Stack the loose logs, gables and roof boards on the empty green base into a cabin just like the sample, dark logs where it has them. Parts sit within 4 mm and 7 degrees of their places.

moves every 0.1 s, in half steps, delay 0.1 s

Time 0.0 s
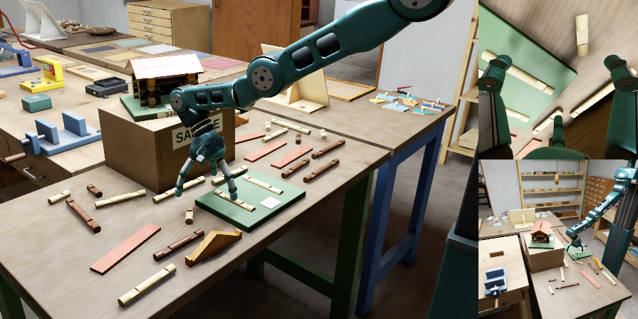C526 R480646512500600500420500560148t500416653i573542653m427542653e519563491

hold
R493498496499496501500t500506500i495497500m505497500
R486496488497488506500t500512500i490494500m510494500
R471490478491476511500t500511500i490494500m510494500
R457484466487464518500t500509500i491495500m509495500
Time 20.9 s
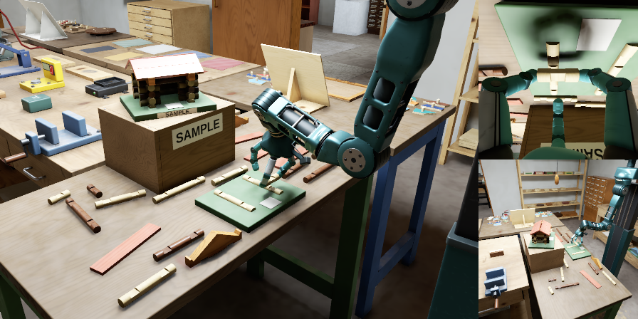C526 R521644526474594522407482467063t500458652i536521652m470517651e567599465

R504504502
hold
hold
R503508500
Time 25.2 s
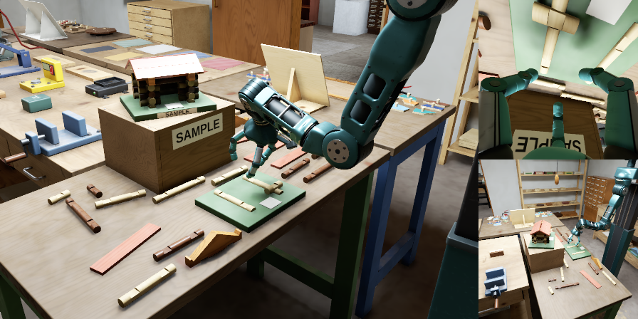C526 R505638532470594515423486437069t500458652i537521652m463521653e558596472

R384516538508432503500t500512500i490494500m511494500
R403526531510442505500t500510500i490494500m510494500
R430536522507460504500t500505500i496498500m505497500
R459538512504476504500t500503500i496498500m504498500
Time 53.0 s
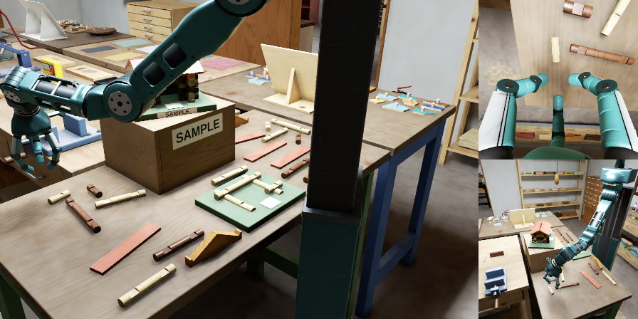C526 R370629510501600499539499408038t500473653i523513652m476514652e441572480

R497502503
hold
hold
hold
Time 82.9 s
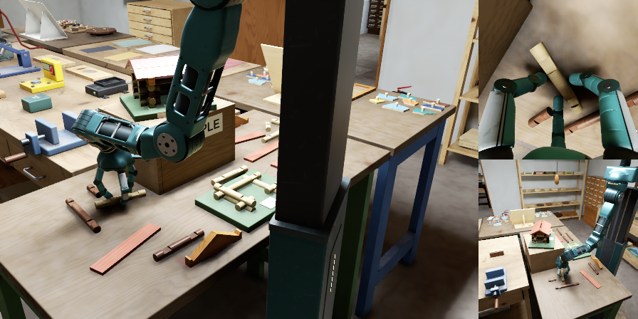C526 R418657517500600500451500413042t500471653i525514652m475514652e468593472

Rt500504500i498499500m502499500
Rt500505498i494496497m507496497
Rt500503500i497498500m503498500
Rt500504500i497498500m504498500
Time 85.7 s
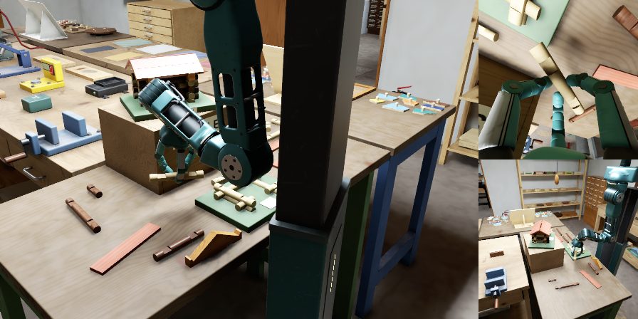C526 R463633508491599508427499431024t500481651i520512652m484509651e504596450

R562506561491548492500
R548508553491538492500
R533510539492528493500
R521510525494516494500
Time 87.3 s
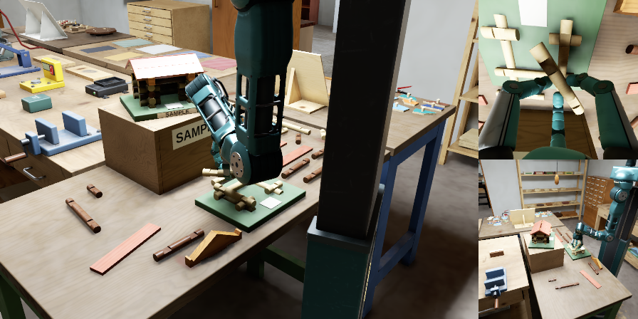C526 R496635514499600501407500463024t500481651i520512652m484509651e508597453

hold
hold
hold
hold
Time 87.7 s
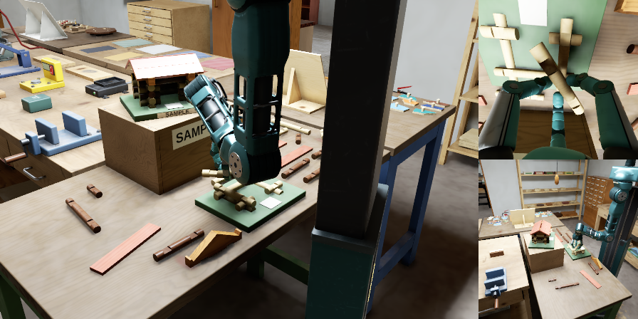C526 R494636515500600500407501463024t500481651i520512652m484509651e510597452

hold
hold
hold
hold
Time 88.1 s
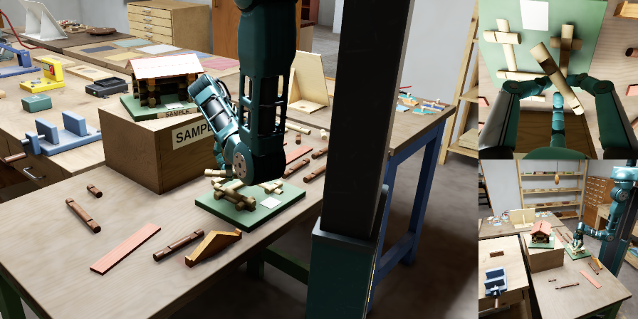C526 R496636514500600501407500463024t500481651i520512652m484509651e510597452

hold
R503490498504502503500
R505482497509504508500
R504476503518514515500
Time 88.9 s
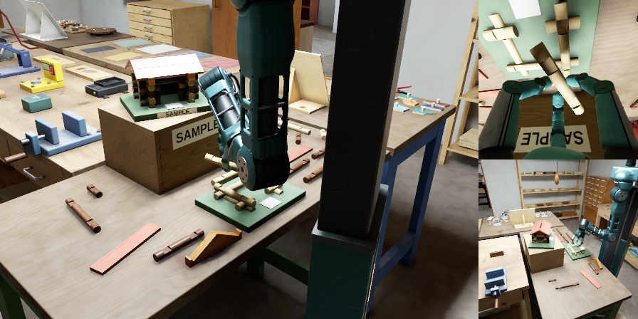C526 R496630517483596523402485487024t500481651i520512652m484509651e512597447

R512494521522572543500
R510498522519574542500
R508500523517576543500
R510500522515578542500
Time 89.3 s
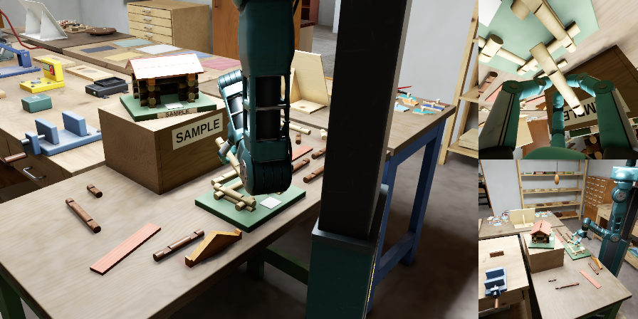C526 R498628523474582550418453533024t500481651i520512652m484509651e513596440

R511500519510576542500
R513502518507576542500
R516502516503578542500
R517500514500578541500
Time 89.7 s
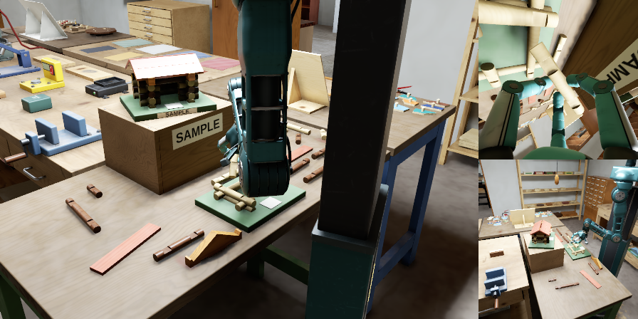C526 R501628527485571569466431564024t500481651i520512652m484509651e512596437

R517498514498578542500
R519500513496578541500
R521500509493578541500
R522498506491578542500
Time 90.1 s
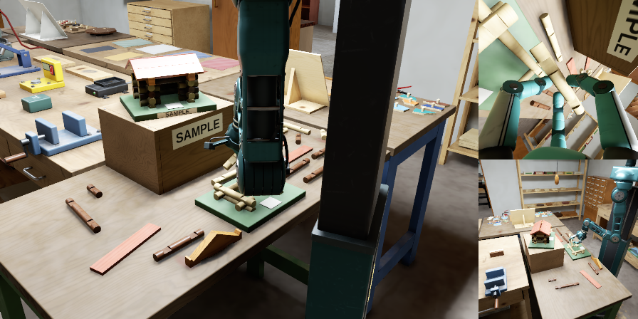C526 R505628530505571571529431567024t500481651i520512652m484509651e511596438

R524500505489576541500
R525504504484576541500
R525506504482574542500
R525512504478574542500
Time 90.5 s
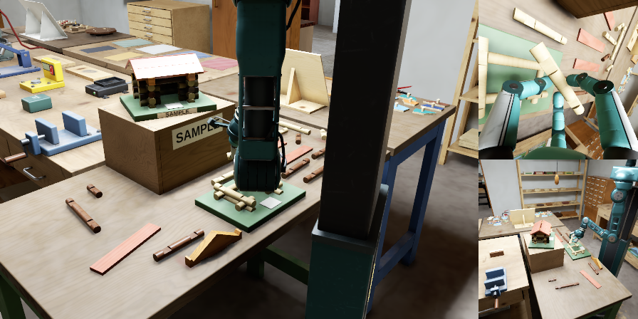C526 R510629531518581556579454540024t500481651i520512652m484509651e510597443

R527520503471572542500
R527530503465568540500
R524542502460562539500
R517548502460548532500
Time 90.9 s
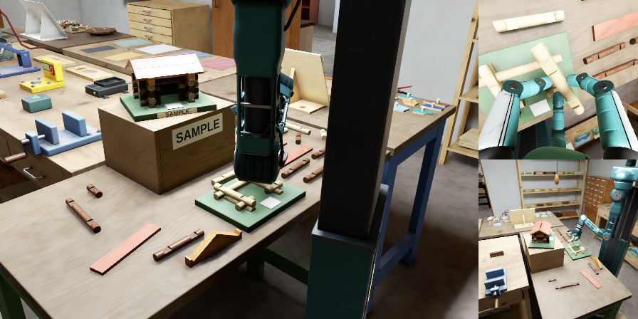C526 R516635531513596526599487498024t500481651i520512652m484509651e510597453

R511546503466530521500
R505536502477516513500
R502524499486508508500
hold
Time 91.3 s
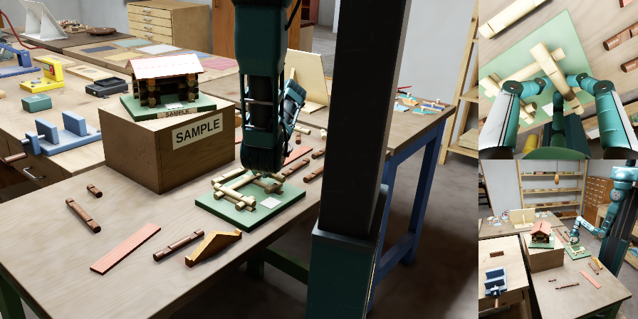C526 R518644530500600501598500478024t500481651i520512652m484509651e514596464

R500502500498500501500
hold
hold
R497508499
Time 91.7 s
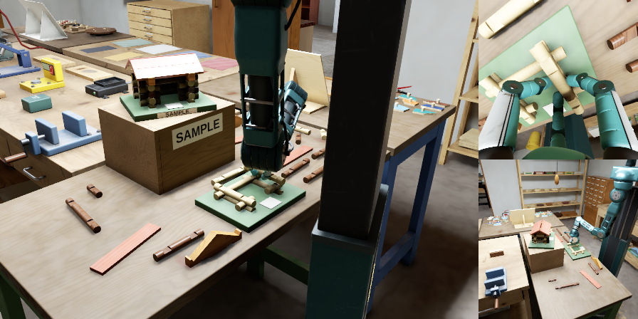C526 R518645530500600500598500478024t500481651i520512652m484509651e514596465

R495516498500502500500
R496516497
R497512499
R499508498
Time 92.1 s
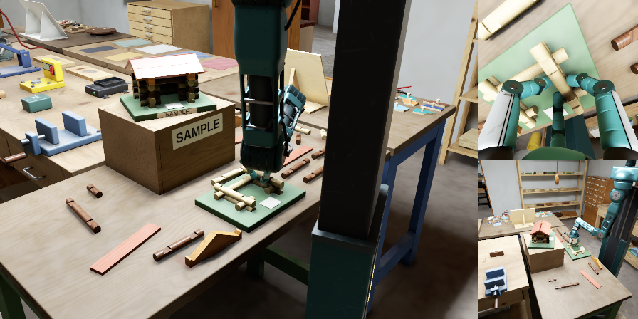C526 R517648530500600500597500477024t500481651i520512652m484509651e514596464

R500504500
R502502499
R501500497
R501500497
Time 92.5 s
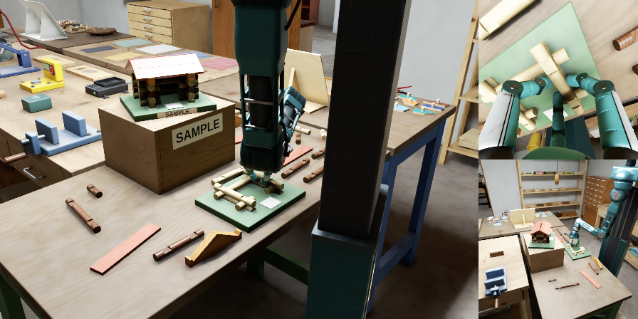C526 R517649530500600500597500477024t500481651i520512652m484509651e514596463

R501500502
R500500504
R497500504
R497502502
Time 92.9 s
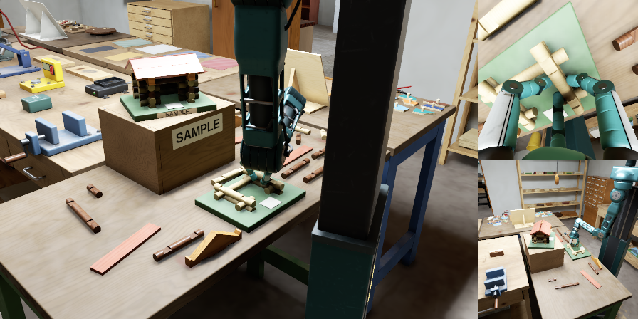C526 R517649530500600500597500477024t500481651i520512652m484509651e514596464

R496502497
R498504497
R500504500
hold
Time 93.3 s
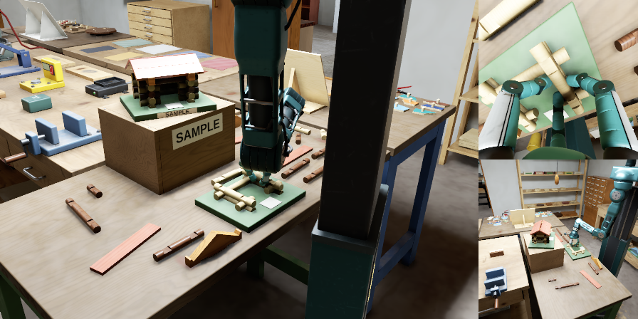C526 R516649530500600500597500477024t500481651i520512652m484509651e514596463

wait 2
Rt500502500i494497498m502499499
Rt500498500i498499499m499501500
Rt500494501i502501500m494503501
Rt500493501i503502500m493504501
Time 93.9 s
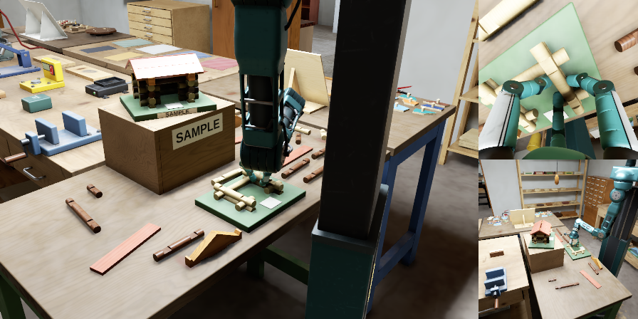C526 R517649530500600500597500477025t500480652i520512653m483510651e514596464

Rt500494501m494504501
Rt500497500
R499498498t500496500i503502500m496502500
R499494498t500495500
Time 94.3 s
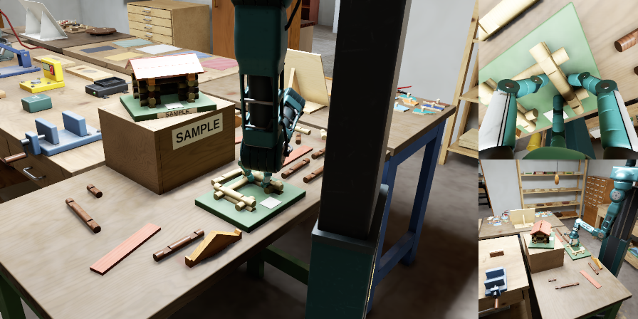C526 R517649530500600500597500477037t500474652i523513653m477513652e514596464

R499486498
R499478498t500497500
R491470492500498500500t500501500
R474462478500494500500t500501500
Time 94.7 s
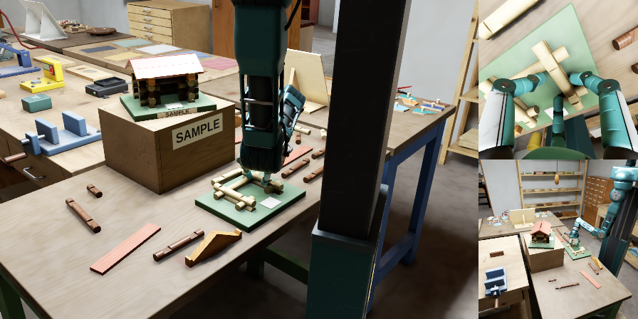C526 R516646530500600500597500477044t500469652i526515653m474515652e514596463

R450462459500488500500
R425470441499480498500
R409480427499476498500
R400488425500474500500
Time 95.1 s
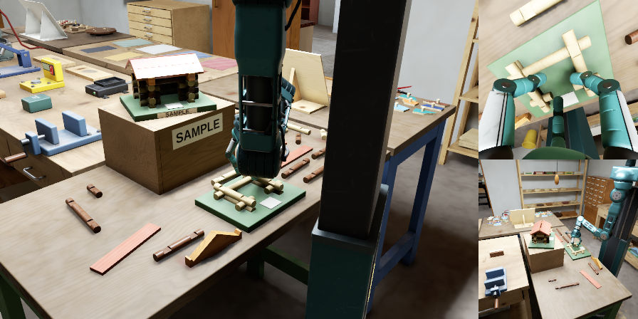C526 R506639522501600500599499486044t500470652i526515653m474515652e511597456

R397494427499474503500
R396498434499474503500
R400500444499474503500
R399500451499476503500
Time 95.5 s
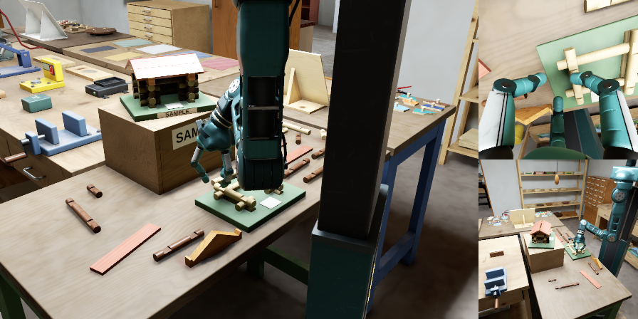C526 R484637506501600500600499506044t500470652i526515653m474515652e511597444

R394500459499476503500
R386502465499474503500
R380502474499472503500
R375502481498472501500
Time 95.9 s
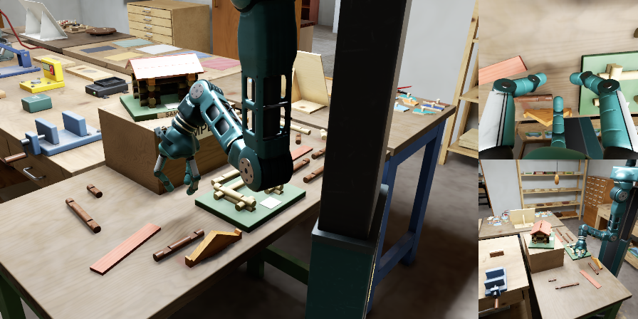C526 R462637496501600501597499525044t500470652i526515653m474515652e513597447

R370500489499472503500
R369502496499474503500
R369506505499474503500
R371508511499474503500
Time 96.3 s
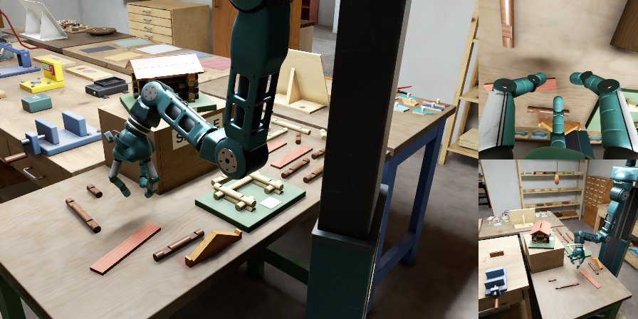C526 R435637493501600501590499544044t500470652i526515653m474515652e499596461

R377512514499474503500
R391520515499478503500
R414524514499482503500
R438526512499488503500
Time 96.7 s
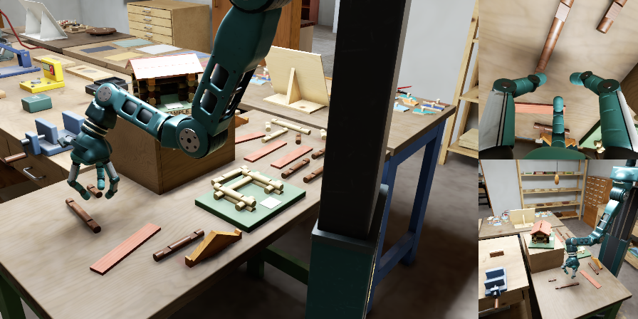C526 R409641495501600500580499560044t500470652i526515653m474515652e478589471

R461526508499492503500
R481524504
R492518502
hold
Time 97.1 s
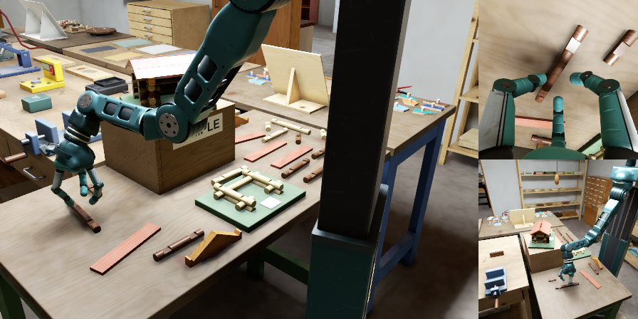C526 R399646497501600500576500565044t500470652i526515653m474515652e469583476

hold
hold
hold
R500518500
R498536501
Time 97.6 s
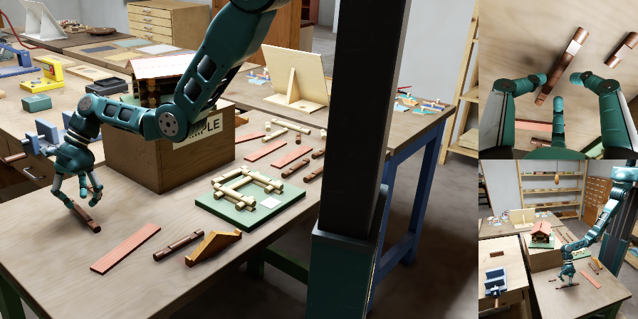C526 R399648497500600500576500565044t500470652i526515653m474515652e469583476

R500540500
R500534500
R500526500
R500516500t500503500i497498500m502499500
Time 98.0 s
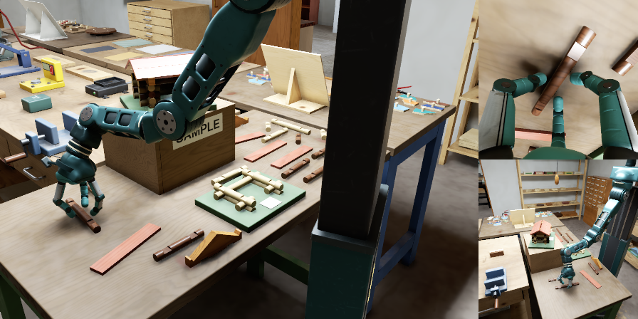C526 R399655497500600500576500565044t500470652i526515653m474515652e468582477

Rt500508500i492496500m507496500
Rt500509500m508496500
Rt500504499i495497498m505497499
Rt500504498i494496497m506497497
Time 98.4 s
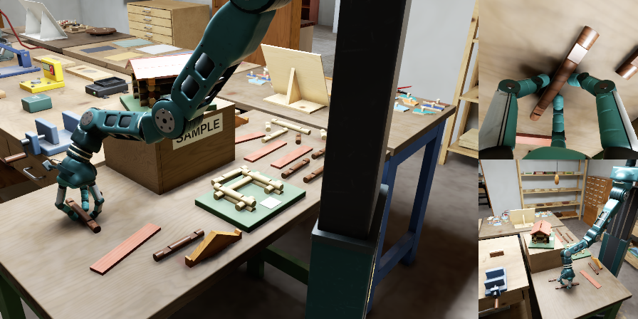C526 R399657497500600500576500565031t500477653i521512653m479512652e467582477

Rt500505498i494496498m506497498
Ri496497499m504497499
R500500500m502498500
hold
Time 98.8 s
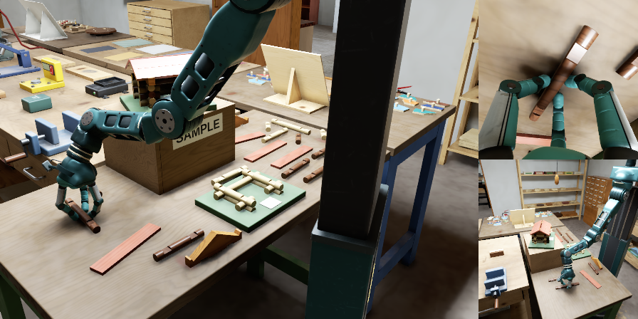C526 R399657497500600500576500565026t500477652i517510652m482510651e467582477

Rm502498499
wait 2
R500492500i498497499m502498499
R500480500i498497499m501497499
R504468500500502500500i498497499m501497499
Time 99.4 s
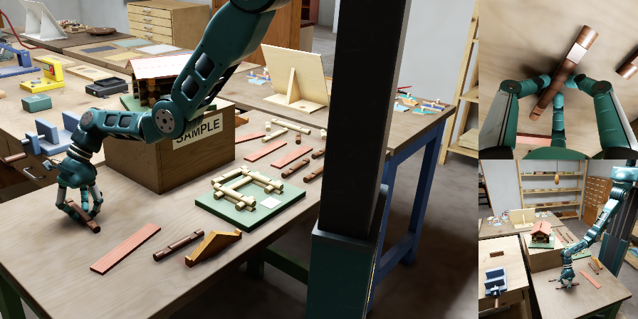C526 R399657497500600500576500565026t500477652i517510652m482510652e468582477

R512458498500504500500i498497499m501497499
R531452494500510500500i498497499m501497499
R550452490500518500500i499497499m501497499
R568460487500524500500i499496499m501497499
